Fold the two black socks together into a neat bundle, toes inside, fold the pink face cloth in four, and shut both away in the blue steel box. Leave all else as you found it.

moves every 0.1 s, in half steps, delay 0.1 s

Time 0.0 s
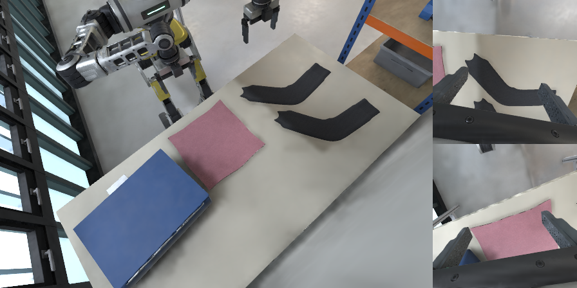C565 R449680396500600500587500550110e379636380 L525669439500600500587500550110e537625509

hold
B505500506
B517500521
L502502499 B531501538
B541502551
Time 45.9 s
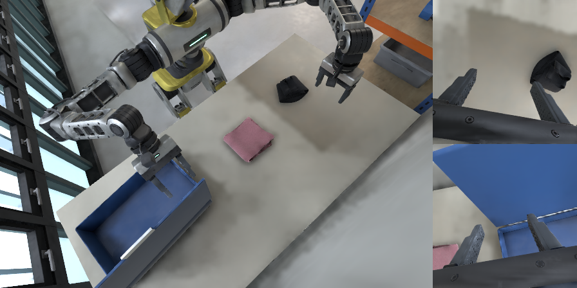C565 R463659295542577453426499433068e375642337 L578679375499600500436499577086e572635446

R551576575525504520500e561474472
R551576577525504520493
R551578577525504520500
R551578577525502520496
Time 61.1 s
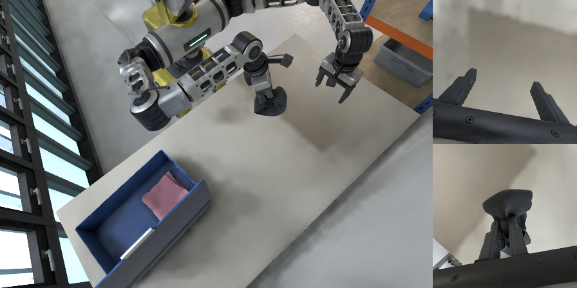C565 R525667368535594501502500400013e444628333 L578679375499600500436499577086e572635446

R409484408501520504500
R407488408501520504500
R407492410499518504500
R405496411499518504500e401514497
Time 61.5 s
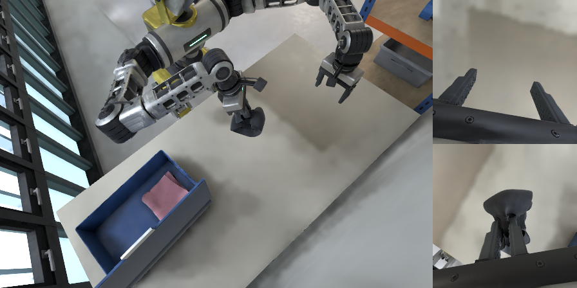C565 R506663348532595496488500401013e422630327 L578679375499600500436499577086e572635446

R403498411501520502500e401518504
R404502413501520502500e407522508
R403504416501518504500
R403506416501518504500
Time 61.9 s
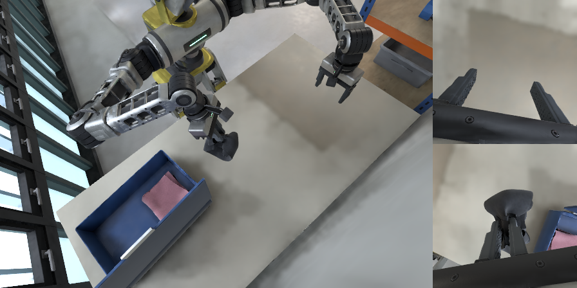C565 R485663328530595492474500403013e401634328 L578679375499600500436499577086e572635446

R401508418499520504500
R399512419499520504500
R400514421501520502500
R399516423501520502500
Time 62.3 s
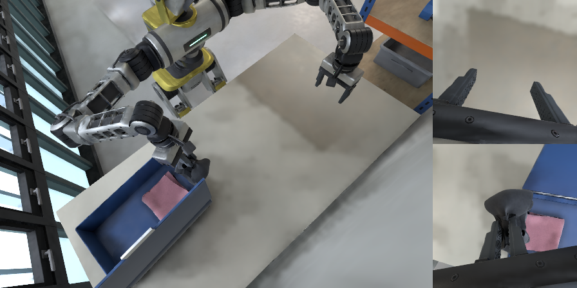C565 R463664310527596489461500408012e384640332 L578679375499600500436499577086e572635446

R397518426501518504500
R397522426501518504500
R398526428501520502500
R395528433501520502500
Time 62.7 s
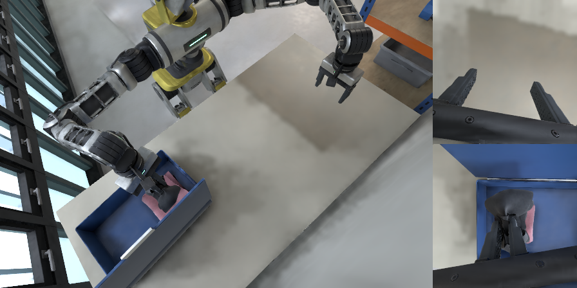C565 R441668294523596486449500414012e374646338 L578679375499600500436499577086e572635446

R394530435501518502500
R394534437501518502500
R397536440501518504500
R414532454499516504500
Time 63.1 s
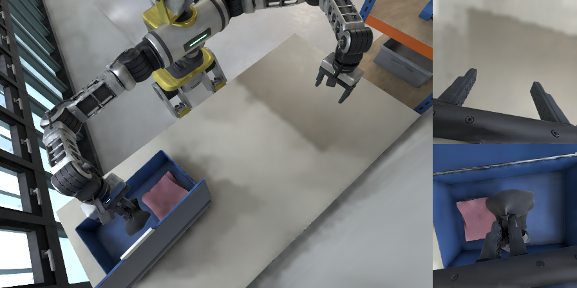C565 R418675279521597485437501422012e367649342 L578679375499600500436499577086e572635446

R437524468499512502500
R466514483
R490504495500502500500
hold
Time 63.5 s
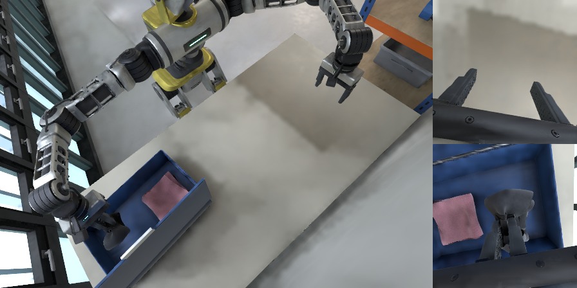C565 R403681272518597483431500428012e366650344 L578679375499600500436499577086e572635446

hold
hold
hold
hold
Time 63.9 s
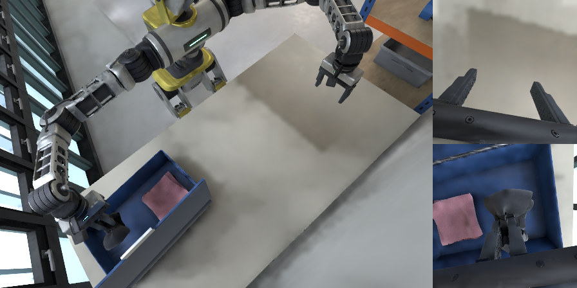C565 R403681272517597483431500428012e366650344 L578679375499600500436499577086e572635446

R500540500
R500580500
R500590500
R500580500
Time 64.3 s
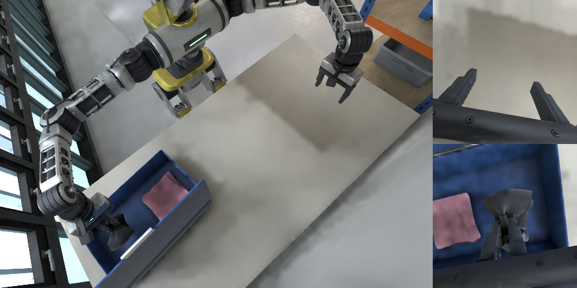C565 R403689272517597483431500428012e364651345 L578679375499600500436499577086e572635446

R500572500
R498566501
R500558500
R500552500
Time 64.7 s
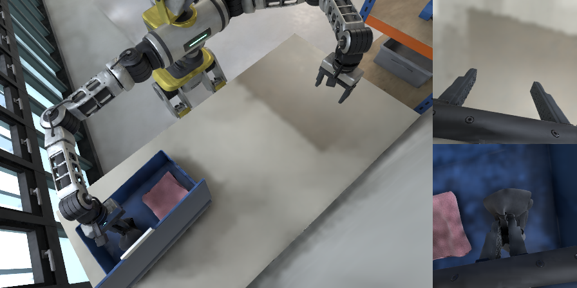C565 R403706272517597483431500428012e363653346 L578679375499600500436499577086e572635446

R500544500
R500536500500500500518
R500522500
R500506500500500500532
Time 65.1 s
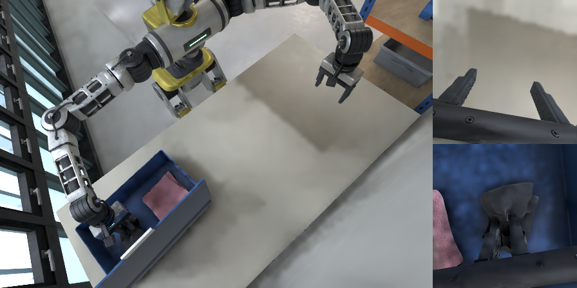C565 R403715271518597483431500428028e363654346 L578679375499600500436499577086e572635446

R500498500
R500496500
hold
hold
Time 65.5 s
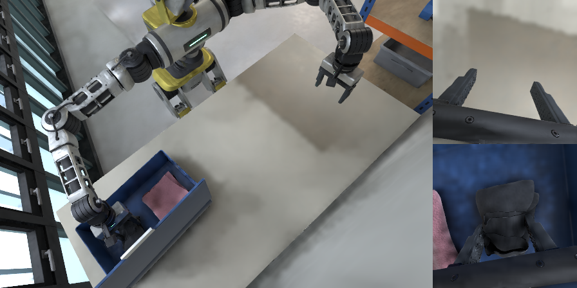C565 R403716272518597483431500428060e363654346 L578679375499600500436499577086e572635446

hold
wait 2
R500470500
R500438500
R500420500
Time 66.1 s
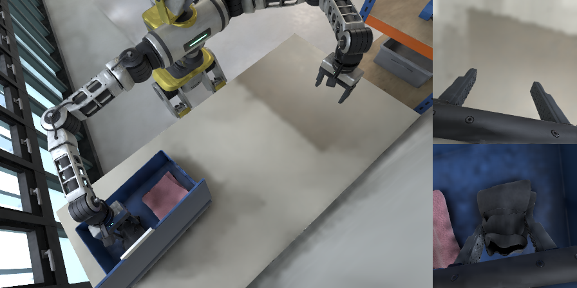C565 R403711272518597483431500428060e363653346 L578679375499600500436499577086e572635446

R498416501
R500408500
R504400499499502498508
R520404496491502490500
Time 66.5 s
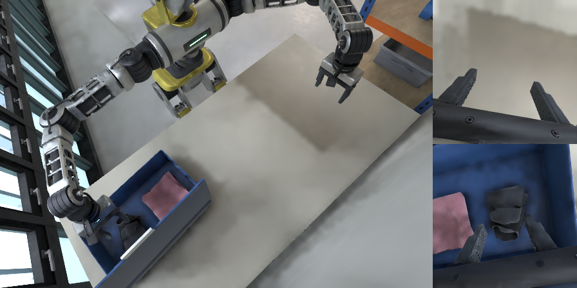C565 R403692272518597483430500428061e363652346 L578679375499600500436499577086e572635446

R538410495480500481509
R546412495476498476500
R548412494476500474508
R548412492474500474500
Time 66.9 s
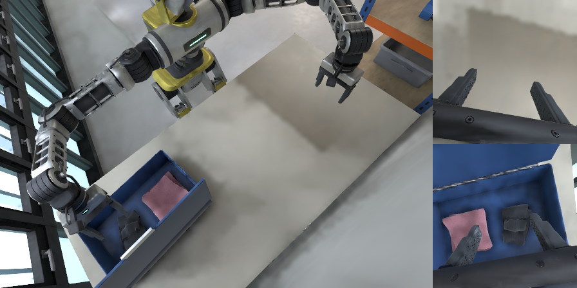C565 R411671271532590469430500428085e363651346 L578679375499600500436499577086e572635446

R546412493474500474508
R546410495476500474500
R546412495476500474509
R546412495476500474500
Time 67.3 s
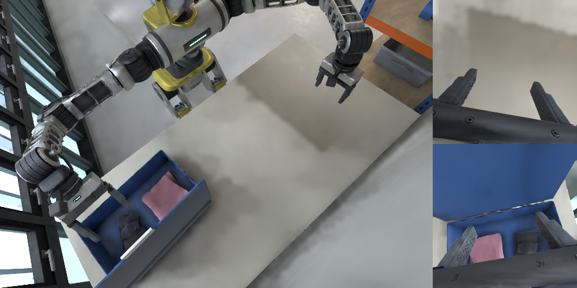C565 R421652269548575453430500429102e363650346 L578679375499600500436499577086e572635446

R546412495476500474500
R546412495474500474500
R546414495474500476500
R538428495479498479500
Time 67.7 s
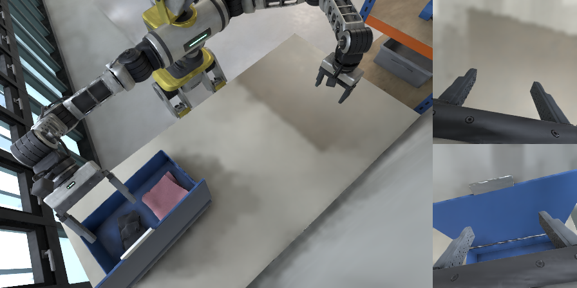C565 R432632268560554441430500429102e364649345 L578679375499600500436499577086e572635446

R528448496485498484503e508490498
R512472497491500492500e501494502
Re499496502
R500500500
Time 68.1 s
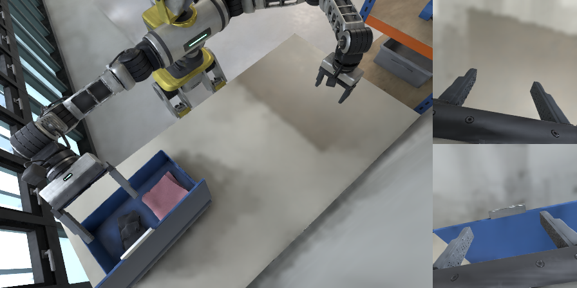C565 R436623268565542437430500428105e366647344 L578680375499600500436499577086e572635446

L500500500
R500502500
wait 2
R531522470
R560540441
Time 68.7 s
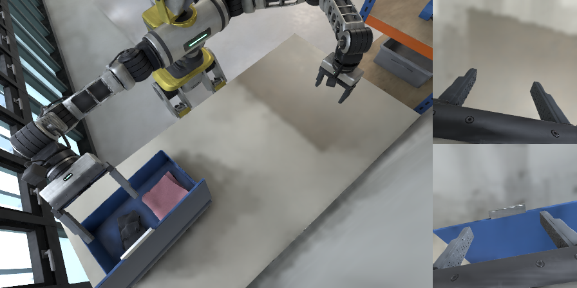C565 R437623268565542437430500428105e366647344 L578679375499600500436499577086e572635446

R560540441
R541526461
R520512482
R507504494
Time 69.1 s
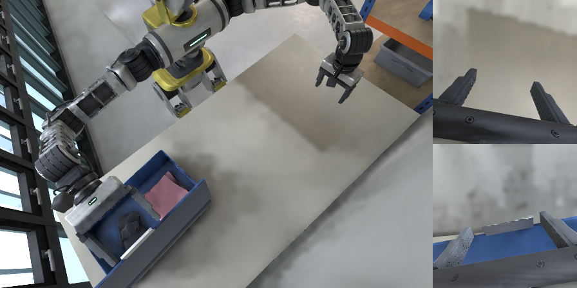C565 R448630257565543437431500428105e373646338 L578680375499600500436499577086e572635446

hold
R500498500500500500470
hold
R500500500
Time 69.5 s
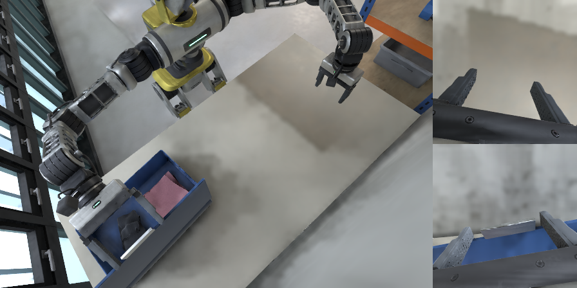C565 R449631256565542437430500428104e374646338 L578679375499600500436499577086e572635446

hold
hold
R505500503500500500493
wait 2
R477500530506500505500
R450500558509500508500
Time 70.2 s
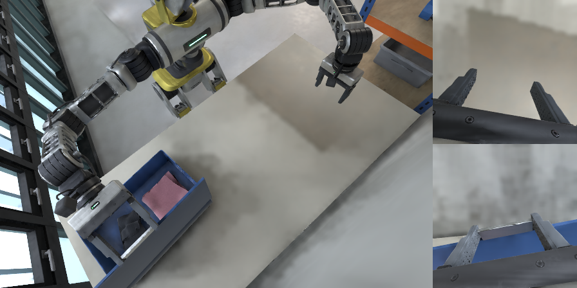C565 R448631255565542437430500428080e374646338 L578679375499600500436499577086e572635446

R429508577512498513500
R421518586515496514505
R417530589515496516492
R419542586515498516500
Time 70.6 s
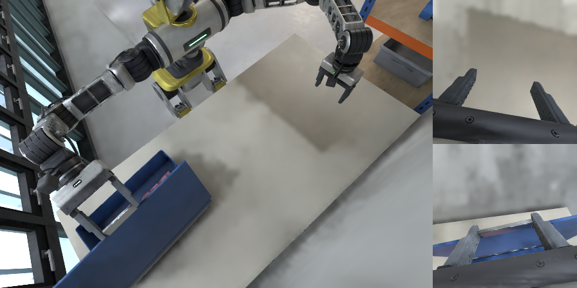C565 R433632270561552440429500429080e363649346 L578680375499600500436499577086e572635446

R422552583515498516504e455532559
R425562580515498516500e460536564
R430574575515498516500e463536567
R435582569515498516500
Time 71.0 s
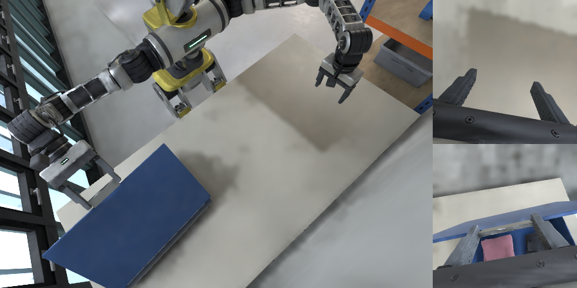C565 R416643287555564447430501429080e353656360 L578680375499600501436499577086e572635446

R441590563515498516500
R448596557515500516500
R454604551515500516500e483526570
R460608543515500516500e489522562
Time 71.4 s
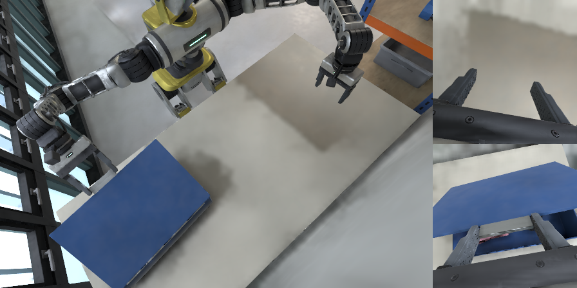C565 R403663300547575454430500429080e346662377 L578680375499600500436499577086e572635446

R470608534515498516500e490512553
R477602528515498514500e494504537
R485576519512500511500e497500520
R493548512509500508500e498500509
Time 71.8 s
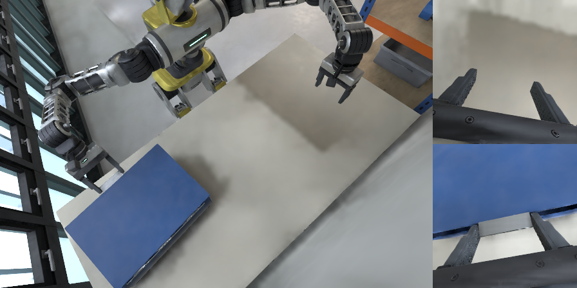C565 R396687307538584462430499429080e344666388 L578680375499600500436499577086e572635446

R496528509
R496520507505498503500
R498516507505498503500
R497512505
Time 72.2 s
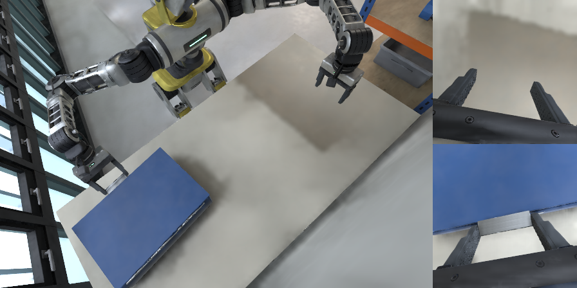C565 R395695308535587465430500429080e344666389 L578680375499600500436499577086e572635446

R499508504
R499506504502500501500
R499506504
R499510504505498503524
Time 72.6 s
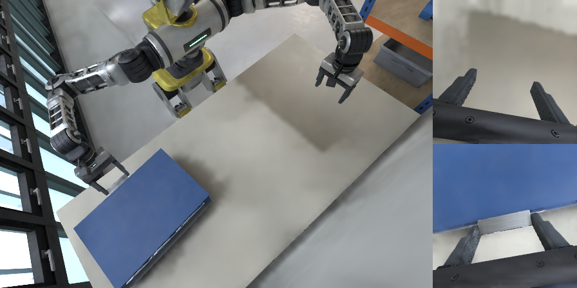C565 R395697308535587465430500429080e344665390 L578679375499600500436499577086e572635446

hold
R498502501
hold
hold
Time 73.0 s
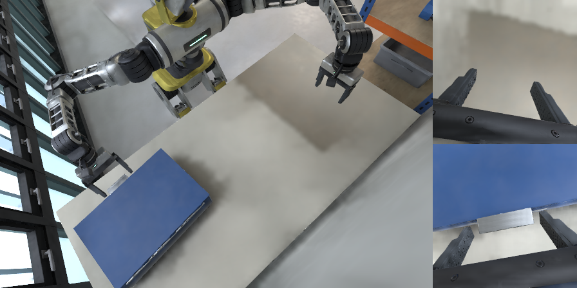C565 R395698309534588467431500428104e344665389 L578680375499600500436499577086e572635446

hold
hold
hold
R489470512
R478440523e499506517
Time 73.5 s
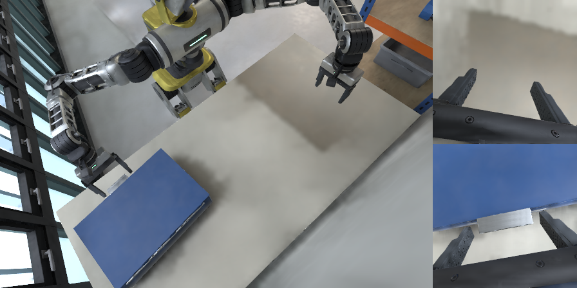C565 R394697309534588468431500428104e344665389 L578680375499600500436499577086e572635446

R474430526
R476430524
R475430522
R479434521500500500500
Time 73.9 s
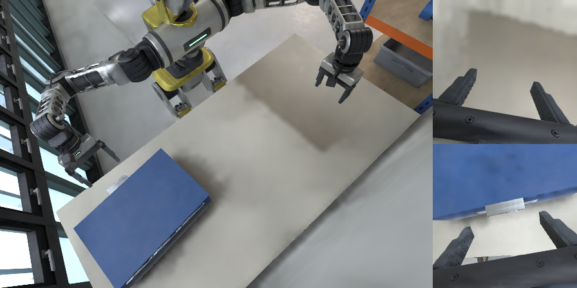C565 R389681314534588467430500428104e343665392 L578680375499600500436499577086e572635446

R487460512e500498494
R495486504
hold
hold
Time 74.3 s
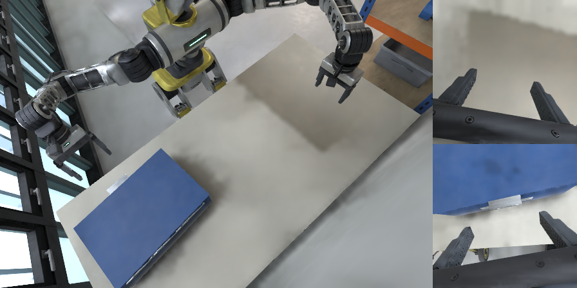C565 R386674317534588467430500428104e343664391 L578680375499600500436499577086e572635446

hold
hold
hold
hold
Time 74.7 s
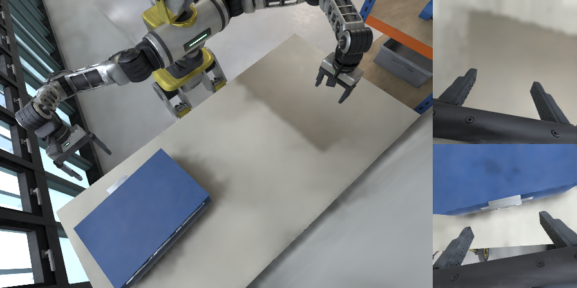C565 R386674317534588467430500428104e343664391 L578679375499600500436499577086e572635446

hold
hold
hold
hold
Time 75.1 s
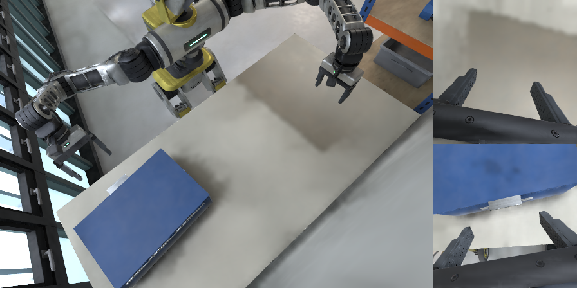C565 R386674317534588467430500428104e343664391 L578679375499600500436499577086e572635446

done
